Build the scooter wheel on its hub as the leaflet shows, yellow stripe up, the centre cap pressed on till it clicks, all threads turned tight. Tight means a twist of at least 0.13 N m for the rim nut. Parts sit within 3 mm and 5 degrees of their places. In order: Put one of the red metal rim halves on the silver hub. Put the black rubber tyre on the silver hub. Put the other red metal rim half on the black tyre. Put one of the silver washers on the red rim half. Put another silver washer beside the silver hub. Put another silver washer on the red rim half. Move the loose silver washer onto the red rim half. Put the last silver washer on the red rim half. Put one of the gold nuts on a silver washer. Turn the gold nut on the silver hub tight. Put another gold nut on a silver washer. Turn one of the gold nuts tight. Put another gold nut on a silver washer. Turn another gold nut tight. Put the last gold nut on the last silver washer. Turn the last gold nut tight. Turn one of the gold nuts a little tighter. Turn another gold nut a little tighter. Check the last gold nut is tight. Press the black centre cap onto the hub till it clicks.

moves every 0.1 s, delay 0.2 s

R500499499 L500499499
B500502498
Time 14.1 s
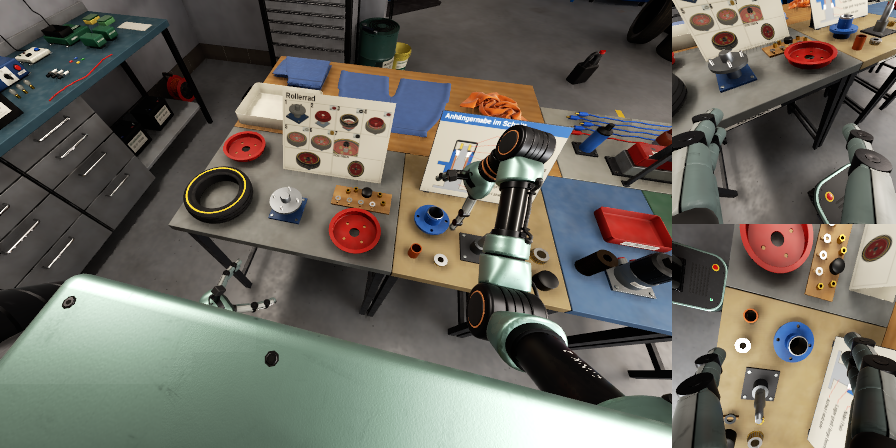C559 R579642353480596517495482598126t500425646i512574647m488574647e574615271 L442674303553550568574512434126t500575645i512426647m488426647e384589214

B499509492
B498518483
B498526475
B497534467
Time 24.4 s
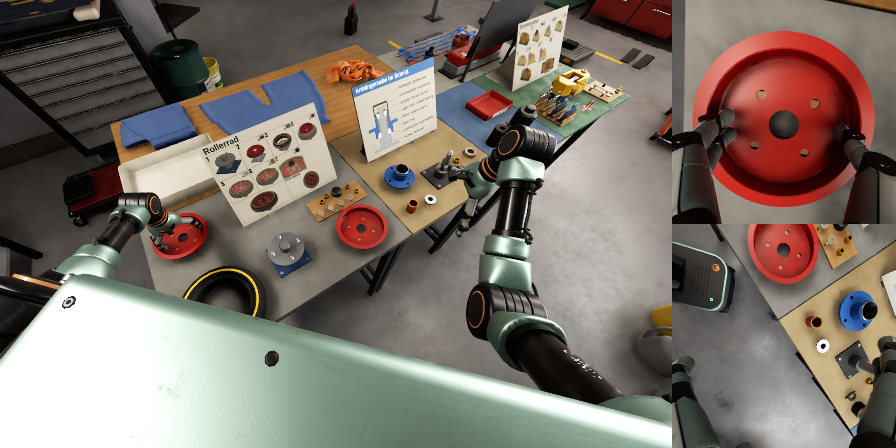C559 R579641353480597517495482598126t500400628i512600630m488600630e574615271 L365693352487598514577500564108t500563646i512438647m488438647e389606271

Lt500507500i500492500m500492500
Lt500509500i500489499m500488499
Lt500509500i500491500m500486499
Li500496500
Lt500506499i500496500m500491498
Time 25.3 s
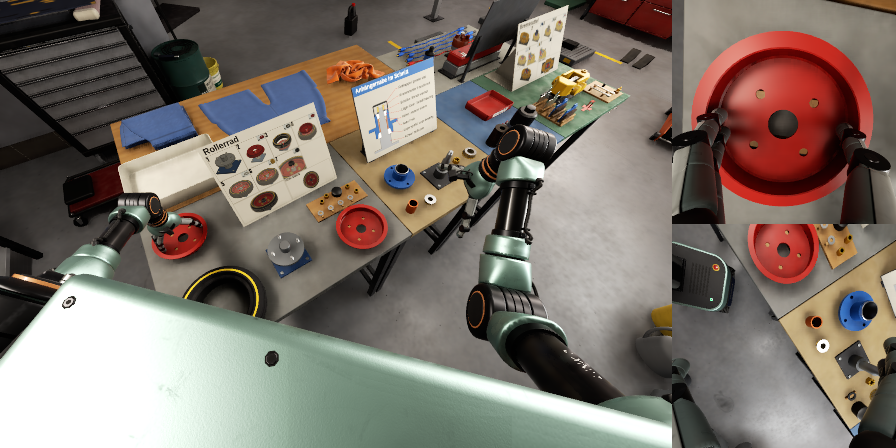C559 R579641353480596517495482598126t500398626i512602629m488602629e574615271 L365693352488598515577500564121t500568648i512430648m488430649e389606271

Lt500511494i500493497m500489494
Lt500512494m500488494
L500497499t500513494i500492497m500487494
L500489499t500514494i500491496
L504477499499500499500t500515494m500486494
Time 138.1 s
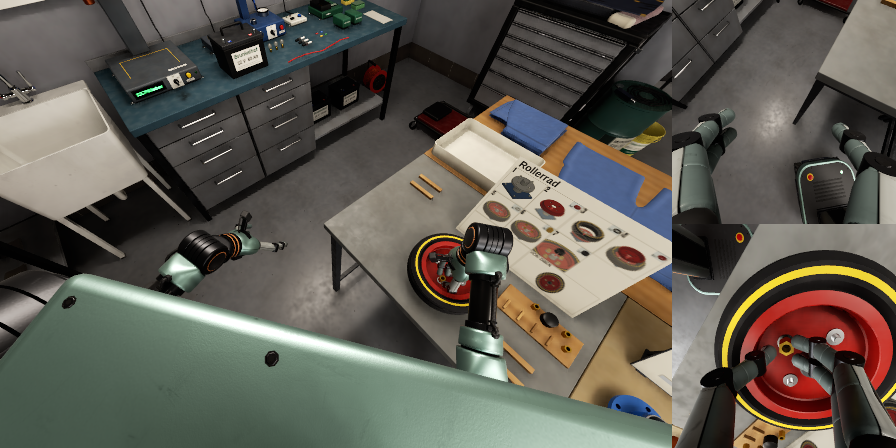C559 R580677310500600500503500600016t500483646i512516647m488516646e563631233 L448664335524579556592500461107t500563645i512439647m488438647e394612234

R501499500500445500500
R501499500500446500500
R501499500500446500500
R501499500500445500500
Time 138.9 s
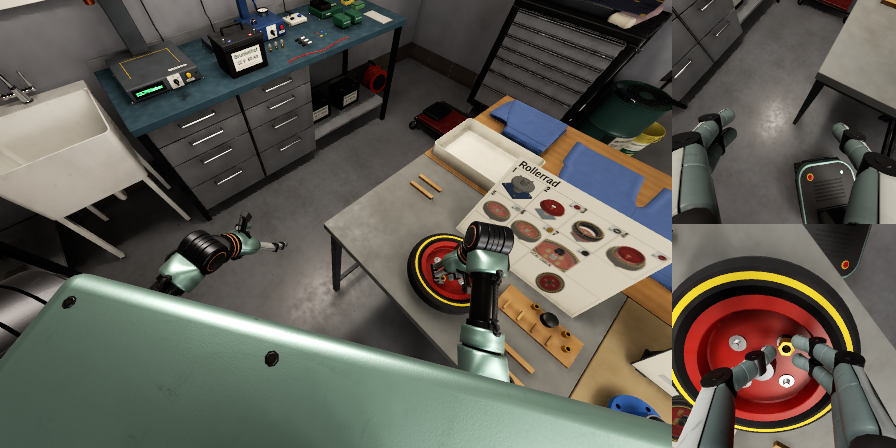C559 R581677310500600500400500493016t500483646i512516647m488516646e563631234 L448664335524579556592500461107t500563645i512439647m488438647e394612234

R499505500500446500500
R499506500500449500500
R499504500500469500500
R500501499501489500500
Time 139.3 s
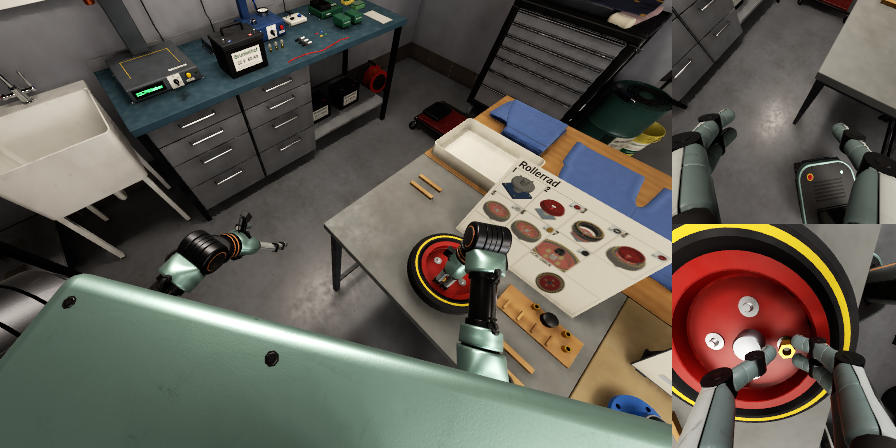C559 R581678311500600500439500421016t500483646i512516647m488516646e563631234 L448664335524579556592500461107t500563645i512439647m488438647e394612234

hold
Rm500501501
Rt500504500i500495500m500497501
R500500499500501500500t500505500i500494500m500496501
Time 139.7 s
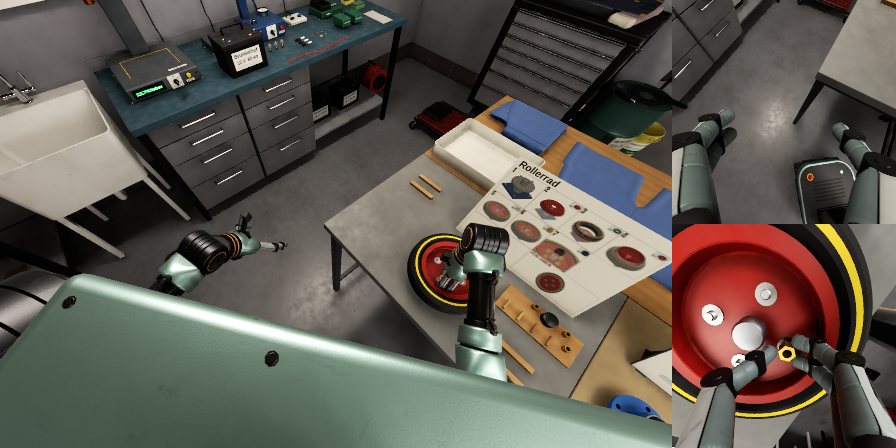C559 R580679311500600500463500407016t500483645i512516647m488515646e563631234 L448664335524579556592500461107t500563645i512439647m488438647e394612234

Rt500505500i500494500m500495500
R500500500500503500500t500501500i500498499m500499500
R500499499500509500500t500504498i500495498m500497498
R501499499500527500500t500508496i500492496m500494497
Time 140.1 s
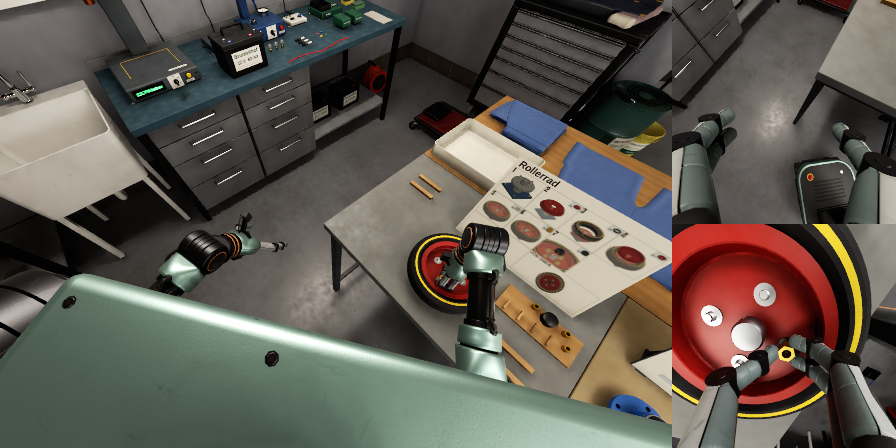C559 R580679311500600500461500408010t500486646i512514648m488513647e563631234 L448664335524579556592500461107t500563645i512439647m488438647e394612234

R501500499500545500500t500511495i500490496m500491496
R501499498500553500500m500492497
R501499498501554500500
R501499498501554500500
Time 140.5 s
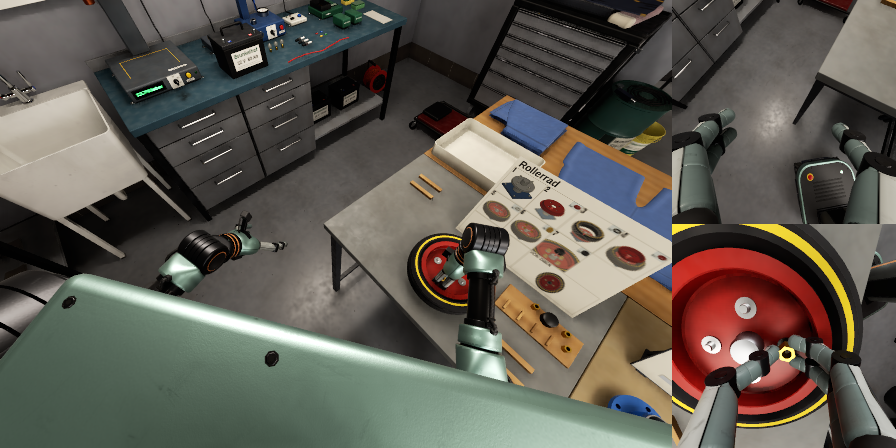C559 R581680311500600499422500437008t500488645i512513647m488512646e563631234 L448664335524579556592500461107t500563645i512439647m488438647e394612234

R500499498500555500500t500508497i500493498m500494498
R500499498500555500500t500507497i500495498m500495498
R500499498500554500500i500494498
R500499498500554500500t500508497i500493497m500494498
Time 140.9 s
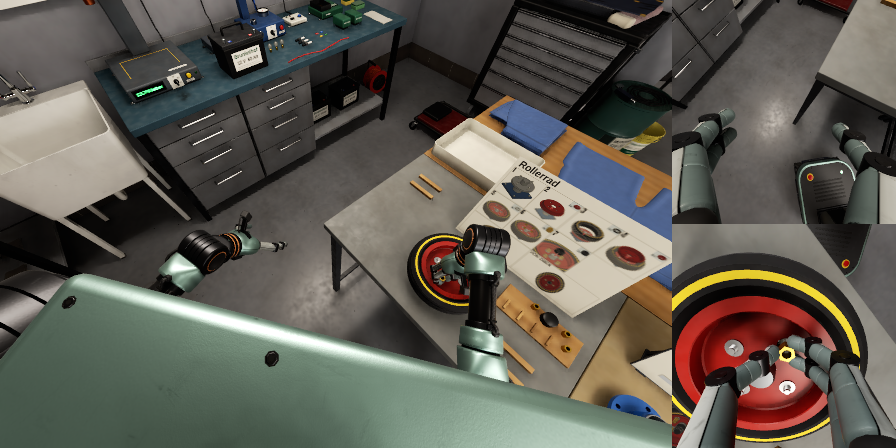C559 R581680310500600500401500516008t500487645i512512647m488512646e563631234 L448664335524579556592500461107t500563645i512439647m488438647e394612234

R500499498500555500500t500510496i500492497m500493498
R499499498500556500500t500508497i500493497m500494498
R499499498500555500500t500509496m500493497
R499499499500554500500t500510496i500492497
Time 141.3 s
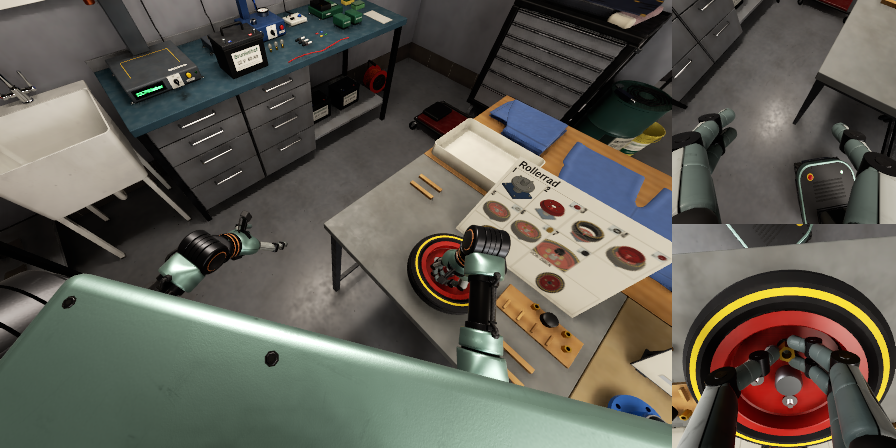C559 R580680310500600500446500584007t500487645i512512647m488512646e563631233 L448664335524579556592500461107t500563645i512439647m488438647e394612234

R499499499500556500500
R499499499500555500500
R499499499500555500500
R499499500500555500500
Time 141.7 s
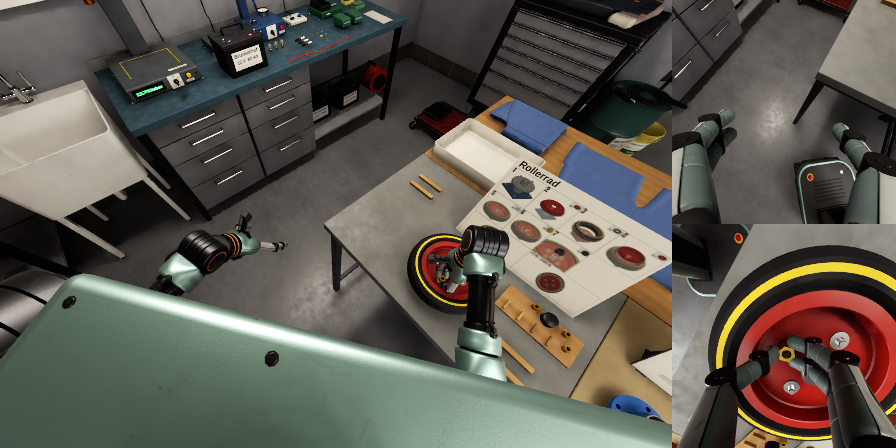C559 R580680310500600500526500597007t500488645i512512647m488512646e562632233 L448664335524579556592500461107t500563645i512439647m488438647e394612234

R500499500500554500500
R500499500500555500500
R500499500500556500500
R500499500500555500500
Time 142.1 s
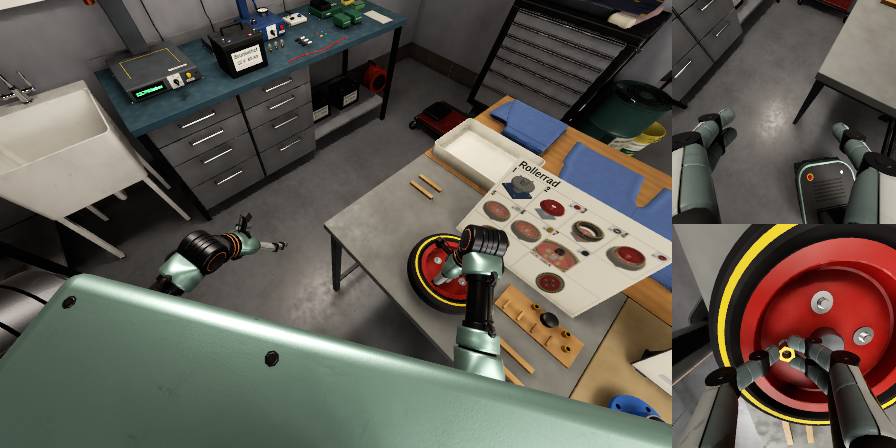C559 R579680310500600500593500537007t500488645i512512647m488512646e562631233 L448664335524579556592500461107t500563645i512439647m488438647e394612234

R500499500500555500500t500508497i500494498m500494498
R501499500500555500500t500509496i500493497m500493498
R501499500500555500500t500510496i500492497
R501499500500555499500
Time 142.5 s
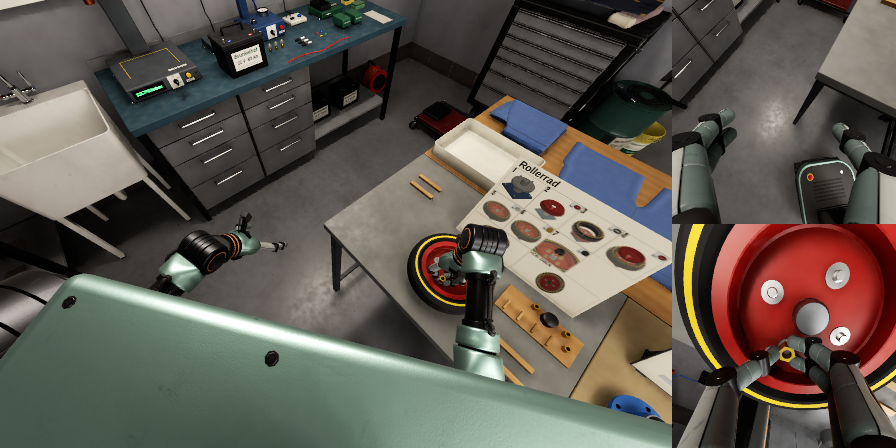C559 R579680311500600500593500465007t500488645i512512647m488512646e562631234 L448664335524579556592500461107t500563645i512439647m488438647e394612234

R501499500500551499500
R501499499500531500500
R500499499500511500500t500508496i500493497
R500499499t500506497i500495498m500495498
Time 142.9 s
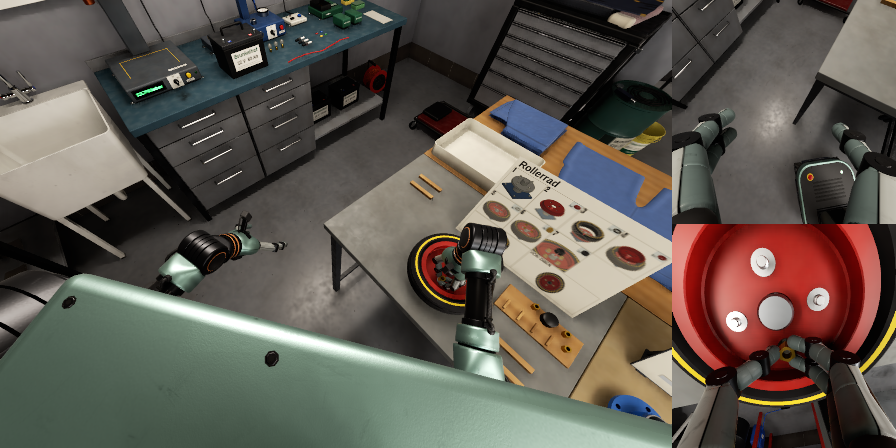C559 R580680311500600500543500410007t500488645i512512647m488512647e562631234 L448664335524579556592500461107t500563645i512439647m488438647e394612234

hold
Rt500505498i500496498m500496498
Rt500502500i500499500m500499500
R500499499501499500500t500499500i500501500m500501500
R500499499501497500500t500498500i500502500m500502500
R500499499500492500500t500497500i500503500m500503500
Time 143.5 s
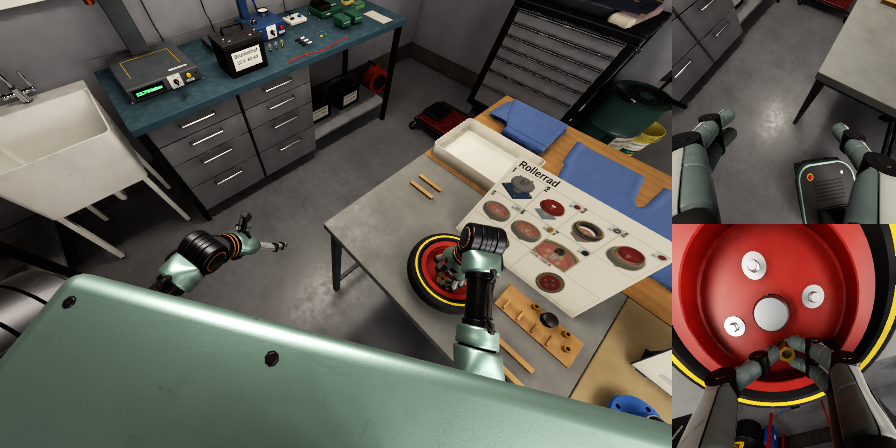C559 R580680311500600499539499408008t500487645i512512647m488512646e562631235 L448664335524579556592500461107t500563645i512439647m488438647e394612234

R500496498500474500500
R499492498500455500500i500502500
R499492498500447500500
R499495498500446500500
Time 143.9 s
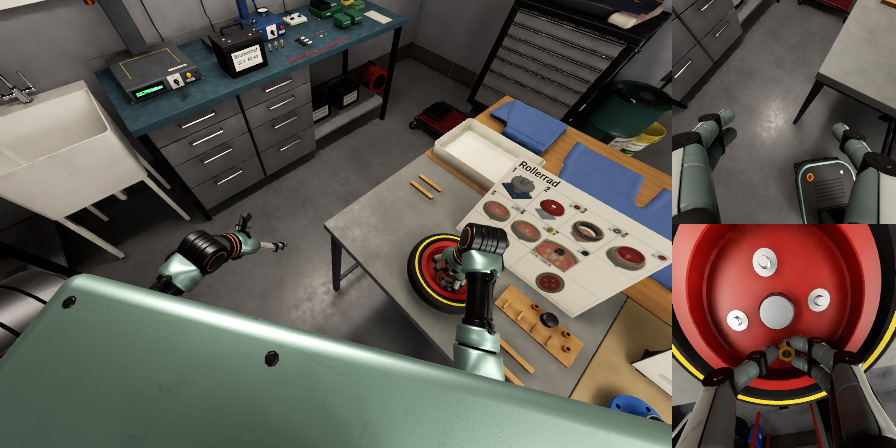C559 R580679311500600500556500417014t500484645i512515647m488515647e562631234 L448664335524579556592500461107t500563645i512439647m488438647e394612234

R500497497500445500500
R501499497500446500500t500499500
R501499497500446500500
R501499498500446500500
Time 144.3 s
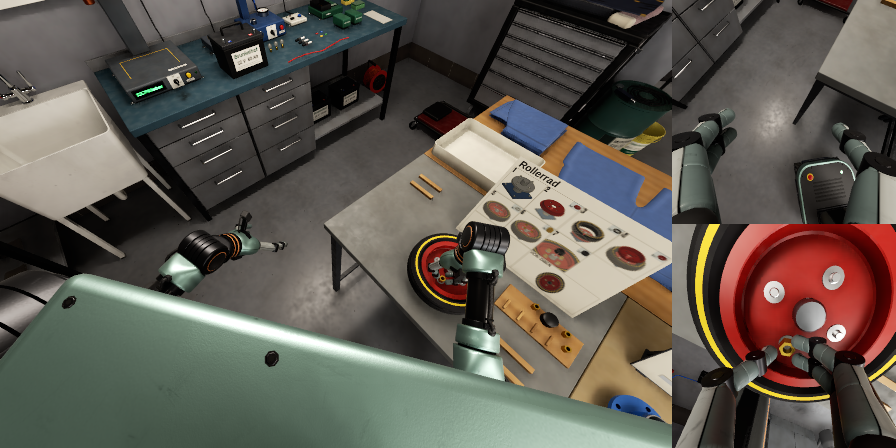C559 R579677310500600500599500486015t500484645i512516647m488516647e562631234 L448664335524579556592500461107t500563645i512439647m488438647e394612234

R501499498500445500500
R501500498500446500500
R501500498500446500500
R501499498500446500500
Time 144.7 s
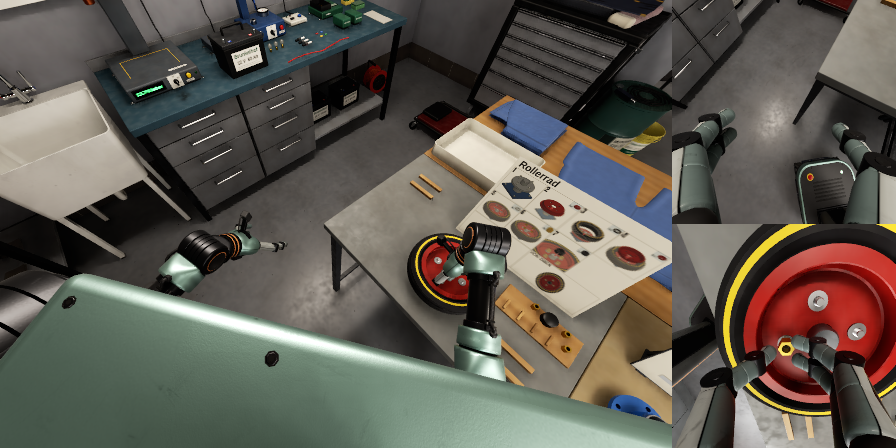C559 R580677310500600500578500563016t500483645i512516647m488516647e562631233 L448664335524579556592500461107t500563645i512439647m488438647e394612234

R502499498500446500500
R502499499500445500500
R502499499500445500500
R501499500500446500500
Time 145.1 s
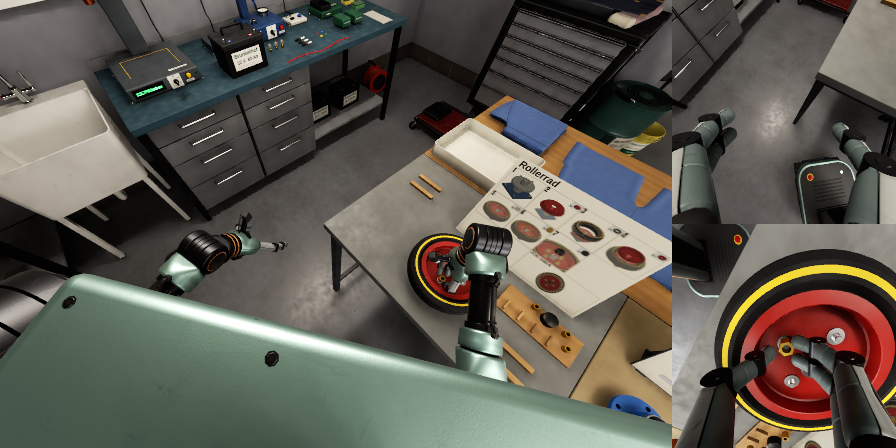C559 R580677310500600500507500600016t500483645i512516647m488516647e563632233 L448664335524579556592500461107t500563645i512439647m488438647e394612234

R501499500500445500500
R501499500500446500500
R501500500500445500500
R501500500500445500500
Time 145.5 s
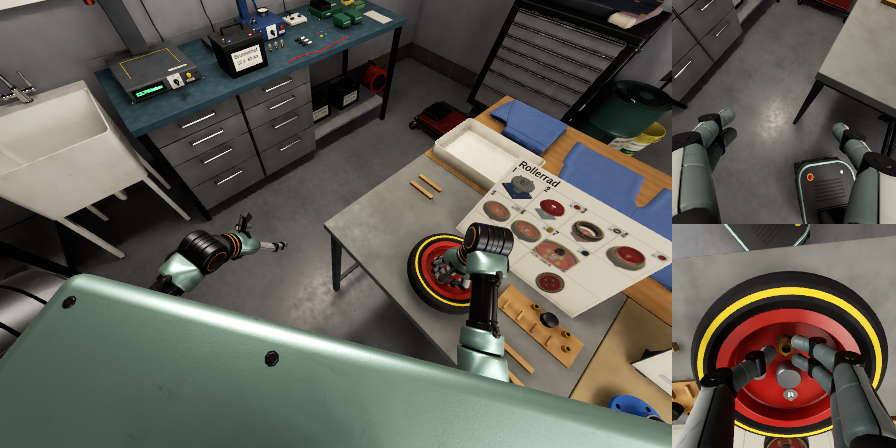C559 R580677310500600500431500572016t500483645i512516647m488516647e563631233 L448664335524579556592500461107t500563645i512439647m488438647e394612234

R501499500500446500500
R501499500500446500500
R500501500500445500500
R499503500500447500500
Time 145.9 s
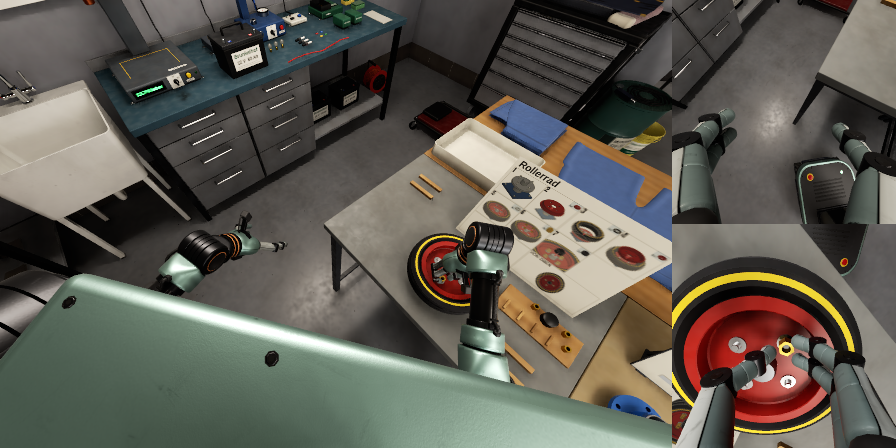C559 R581677310500600500400500497016t500483645i512516647m488516647e564631234 L448664335524579556592500461107t500563645i512439647m488438647e394612234

R499505500501446500500
R499506500501449500500
R500504499500468500500
R500501499500489500500
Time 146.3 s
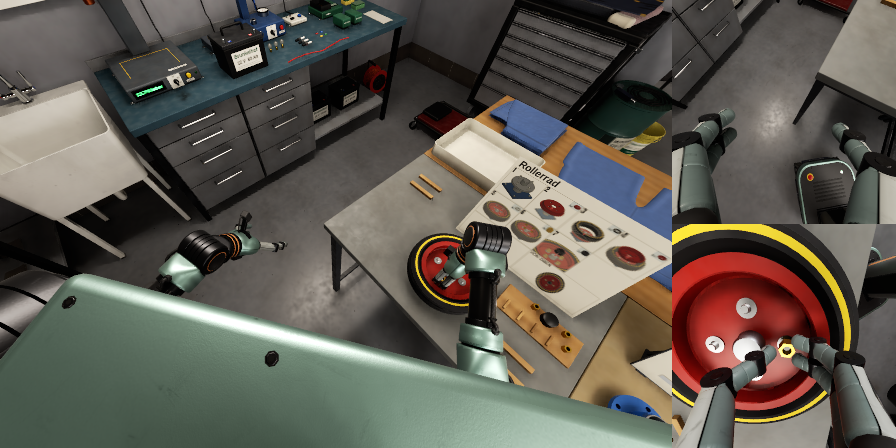C559 R581678311500600500434500425016t500484645i512516647m488516647e563631234 L448664335524579556592500461107t500563645i512439647m488438647e394612234

R500500499500498500500
hold
Rt500504500i500495500m500496500
Rt500505500i500494500m500495500
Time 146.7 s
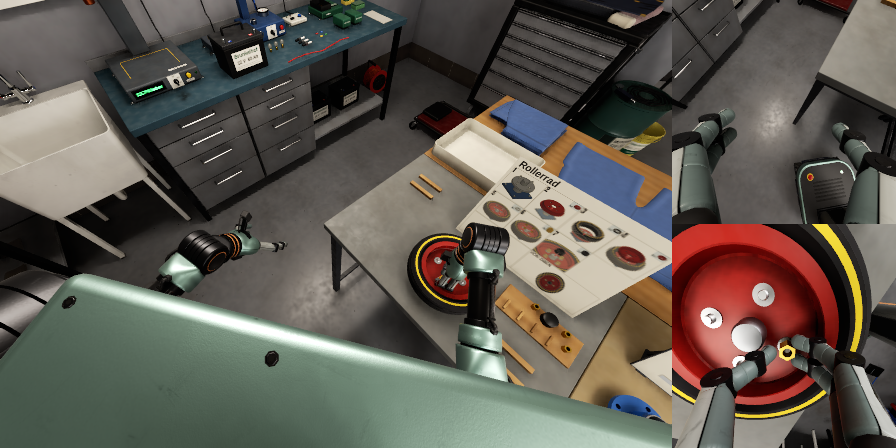C559 R580679311500600500459500409016t500483645i512516647m488515647e563631234 L448664335524579556592500461107t500563645i512439647m488438647e394612234

R500500498500501500500
R501500499501503500500t500505500i500500499m500494500
R501500499501509500500t500500499m500494500
R501500499500527499500m500493499
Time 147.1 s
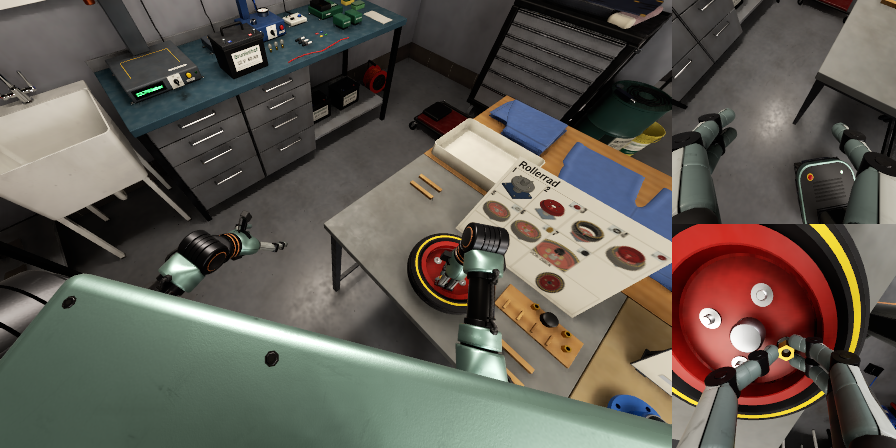C559 R580680311500600500458499409010t500486646i512513648m488512647e563631235 L448664335524579556592500461107t500563645i512439647m488438647e394612234

R502500498500545500500t500502500i500499500m500495499
R502500498500552500500t500507498i500496499m500495498
R502500498500553500500t500511496i500493498m500493496
R501500498500554500500t500513495i500492497m500490495
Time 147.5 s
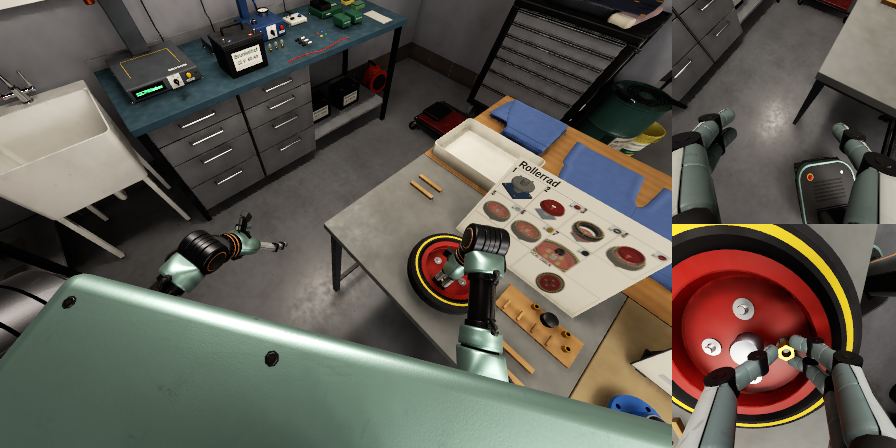C559 R581680311500600500420500440009t500486646i512513647m488511648e563631234 L448664335524579556592500461107t500563645i512439647m488438647e394612234

R501500497500554500500t500510496i500493498m500491496
R500500497500556500500t500508497i500495498m500492497
R500500497500554500500t500509497i500493498
R499500497500554500500t500510496i500492497m500491496
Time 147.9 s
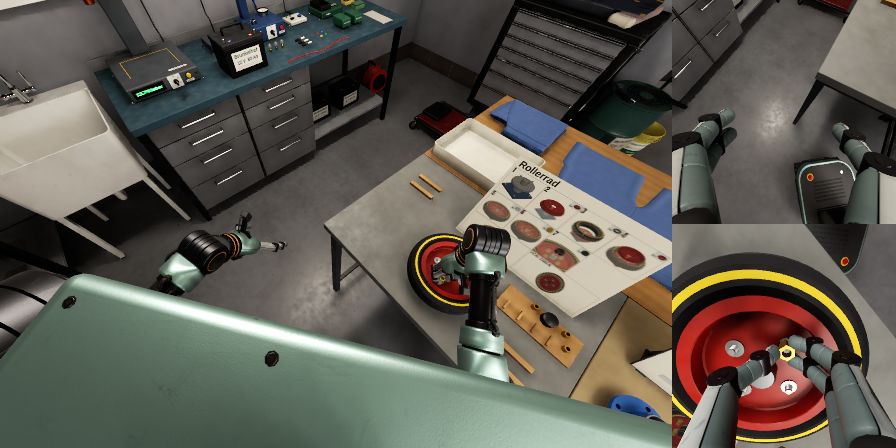C559 R581680310500600500402500518007t500488645i512513647m488511647e563631234 L448664335524579556592500461107t500563645i512439647m488438647e394612234

R499500498500554500500t500511495m500490496
R499500498500555500500
R499500498500555500500
R498500499500555500500
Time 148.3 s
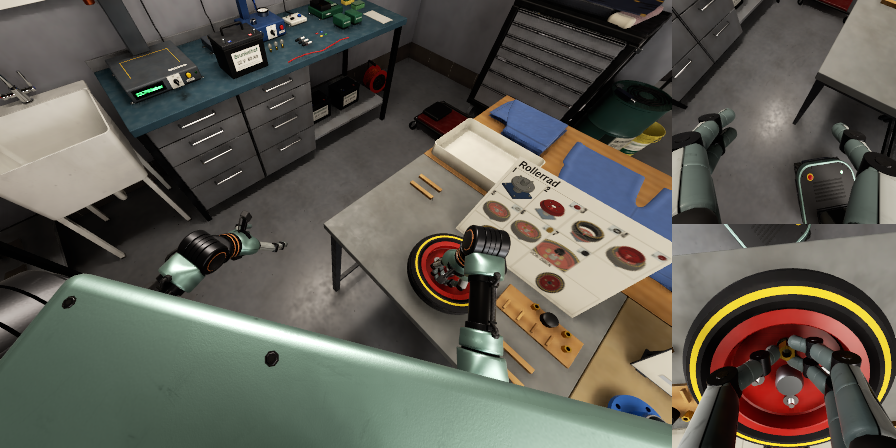C559 R581680310500600500447500585006t500488645i512513646m488510647e563631233 L448664335524579556592500461107t500563645i512439647m488438647e394612234

R498499499500555500500
R499499499500555500500
R499500500500555500500
R499500500500554500500
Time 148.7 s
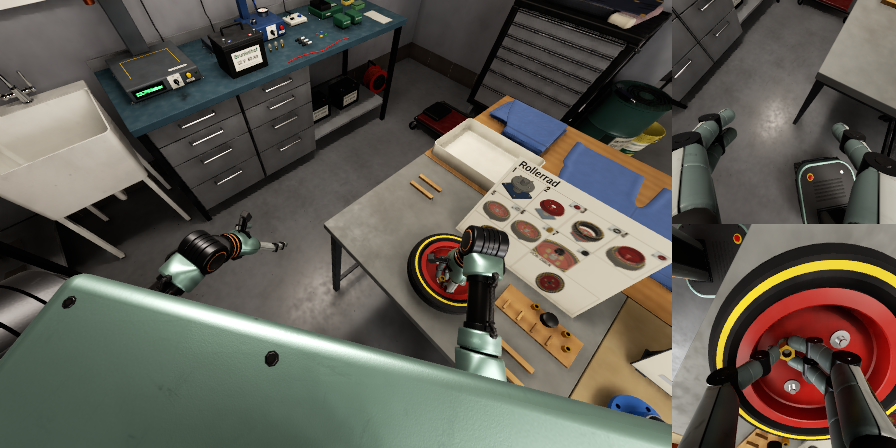C559 R580680310500600500527500596006t500488645i512513646m488510647e562632233 L448664335524579556592500461107t500563645i512439647m488438647e394612234

R499499500501555500500
R499499501501556500500
R500500501500556500500
R500500501500554500500
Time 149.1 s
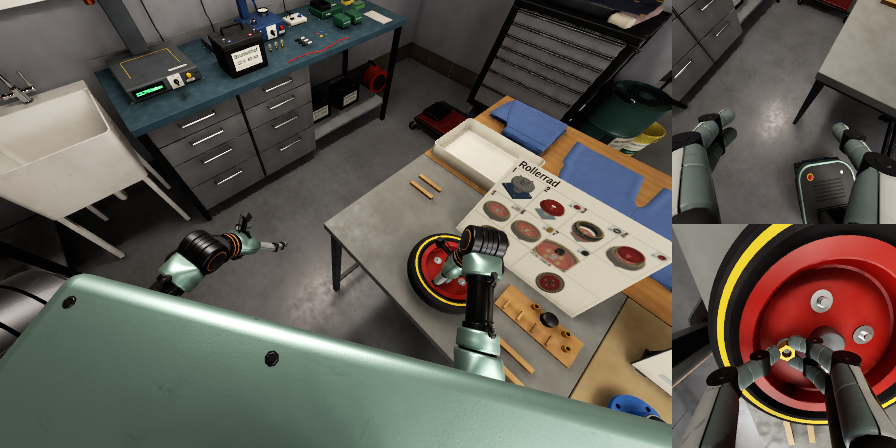C559 R579680310500600500590500544006t500488645i512513646m488511647e562632233 L448664335524579556592500461107t500563645i512439647m488438647e394612234

R500500501500554500500
R501499501500554500500
R501499501500555500500
R502500500500554500500
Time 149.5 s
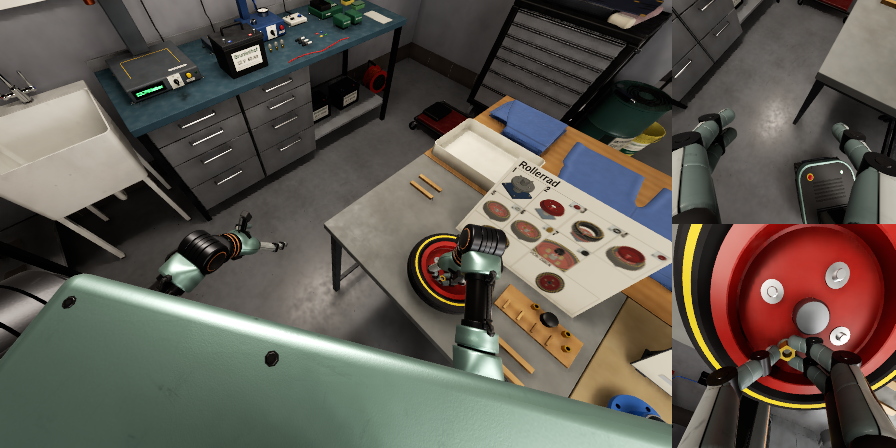C559 R579680311500600500593500464006t500488645i512513646m488511647e562631234 L448664335524579556592500461107t500563645i512439647m488438647e394612234

R502500500500550500500
R501499500500531500500
R501499499500510500500
Rt500509496i500493497m500491496
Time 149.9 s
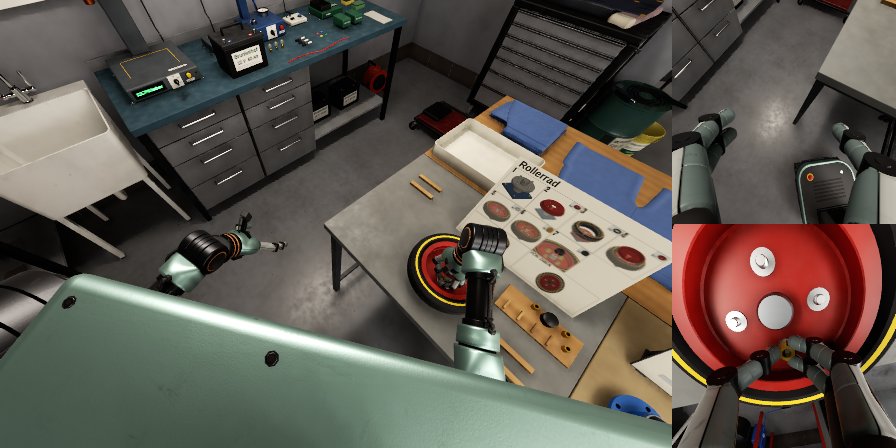C559 R580680311500600500543500410006t500488645i512513646m488511647e562631235 L448664335524579556592500461107t500563645i512439647m488438647e394612234

Rt500507497i500495498m500492497
Rt500506498i500496499m500494498
Rt500502499i500498499m500498499
R501499499501499500500t500499500i500501500m500501500
R501500499501497500500t500498500i500502500m500502500
R500499499500492500500t500497500i500503500m500503500
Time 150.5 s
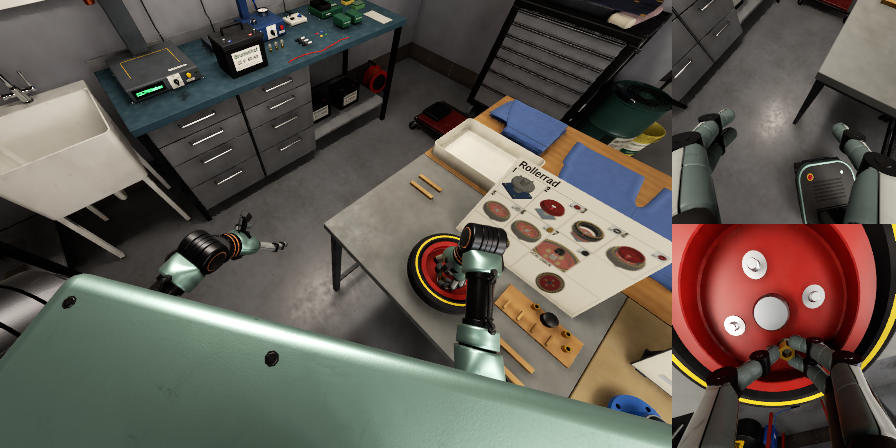C559 R580680311500600500540500408008t500487646i512513647m488511647e562631235 L448664335524579556592500461107t500563645i512439647m488438647e394612234

R500496499500474500500t500497500i500503500m500503500
R500493498500455500500i500503500m500503500
R500493498500446500500i500501500
R499495498500445500500i500499500m500501499
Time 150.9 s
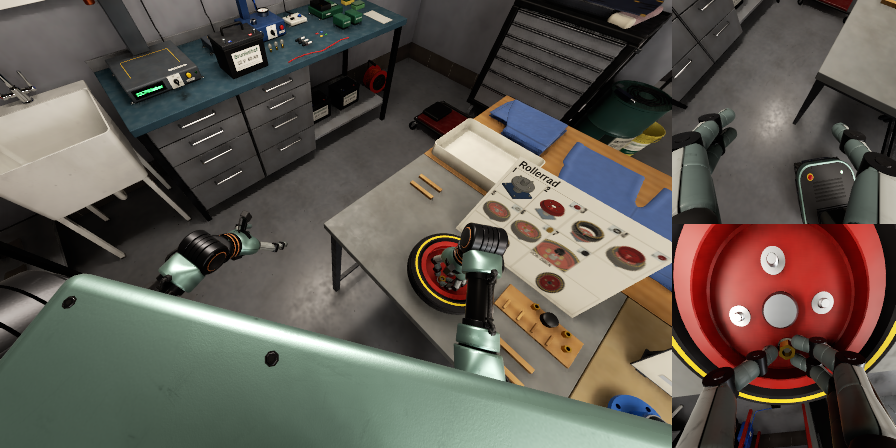C559 R580679311500600500564500423015t500484646i512516647m488515648e562631234 L448664335524579556592500461107t500563645i512439647m488438647e394612234

R499497497500445500500m500502499
R500498497500444500500i500499500m500501499
R501499497500443500500
R501499497500443500500t500499500
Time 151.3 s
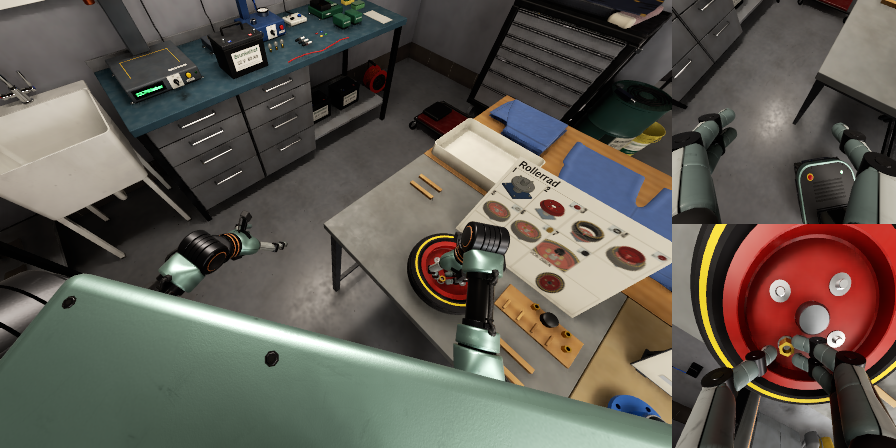C559 R579677310500600500600500497016t500484646i512516647m488516647e562631234 L448664335524579556592500461107t500563645i512439647m488438647e394612234

R501500498500442500500
R502500498500443500500
R502499498500442500500
R501499498500443500500
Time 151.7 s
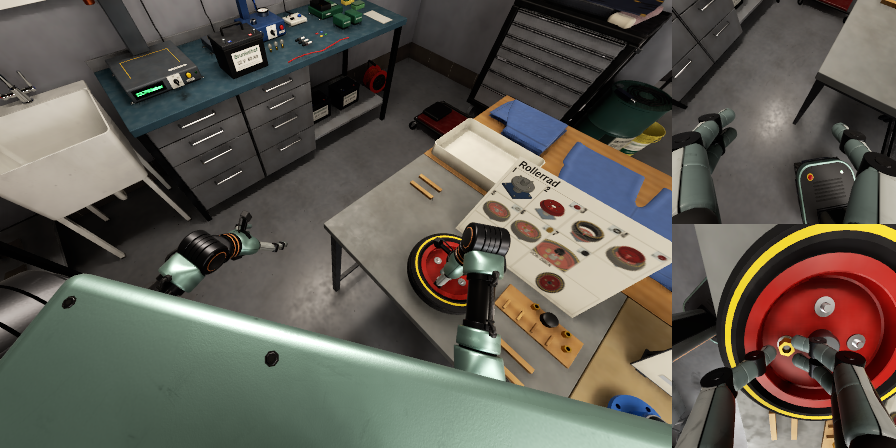C559 R580677310500600500567500575017t500483646i512516647m488517646e562631233 L448664335524579556592500461107t500563645i512439647m488438647e394612234

R501499499500442500500
R502499499500442500500
R502499499500444500500
R501500500500442500500
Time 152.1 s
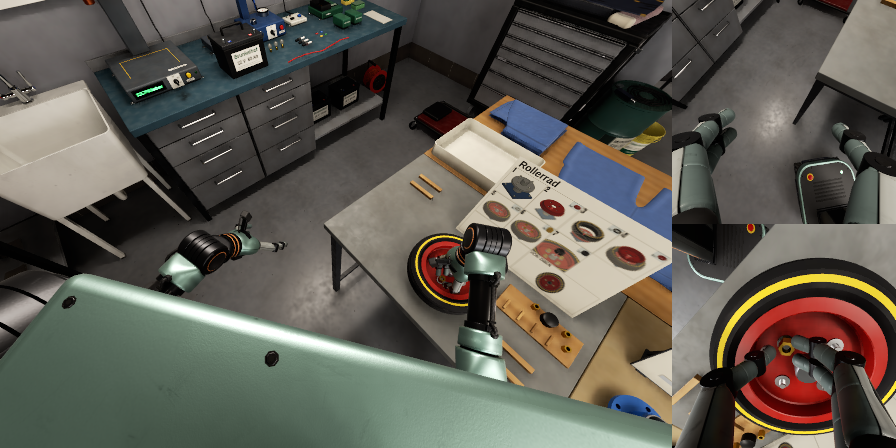C559 R580677310500600500485500599017t500483646i512516647m488517646e562632233 L448664335524579556592500461107t500563645i512439647m488438647e394612234

R501500500500443500500
R501499500500443500500
R501499500500443500500
R501499500500444500500
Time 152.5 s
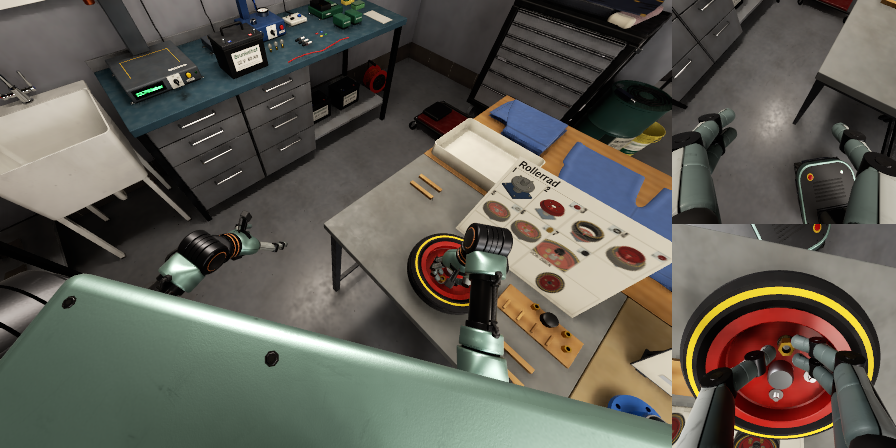C559 R581677310500600500414500552017t500483646i512516647m488517646e563631233 L448664335524579556592500461107t500563645i512439647m488438647e394612234

R501500500500444500500
R500502501500444500500
R499505500500446500500
R499506500500446500500
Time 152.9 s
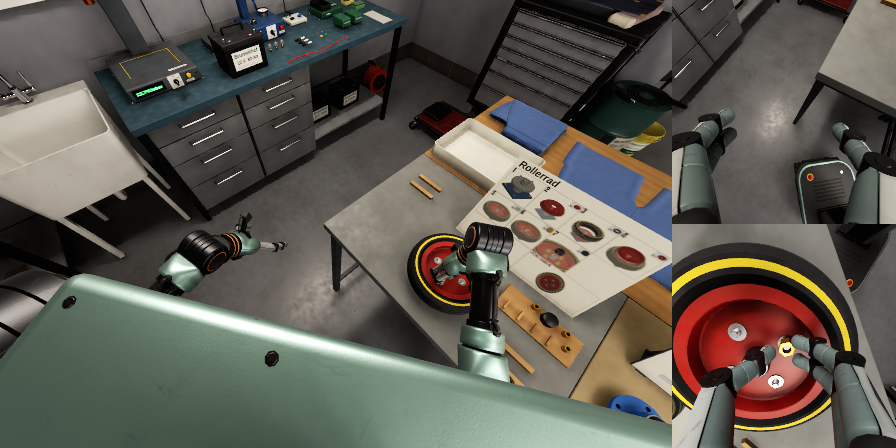C559 R581678311500600500405500468017t500483646i512516647m488517646e564631234 L448664335524579556592500461107t500563645i512439647m488438647e394612234

R500505499500459500500
R500502499500483500500
Rm500501501
hold
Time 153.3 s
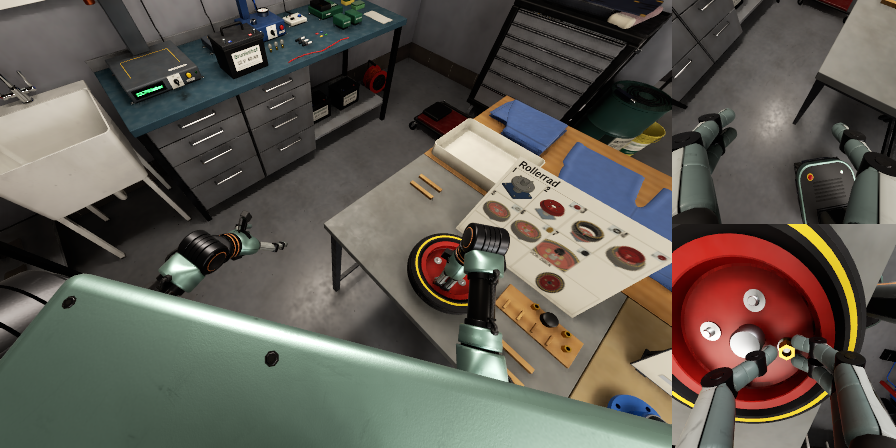C559 R581680311500600500445500416015t500484645i512516647m488515646e563631234 L448664335524579556592500461107t500563645i512439647m488438647e394612234

Ri500499500
Rt500504500i500495500m500496500
hold
R501501499500503499500t500505500i500498500m500496500
R501501499500505499500t500499500i500501500m500496500
R501501499501519500500t500499500m500495500
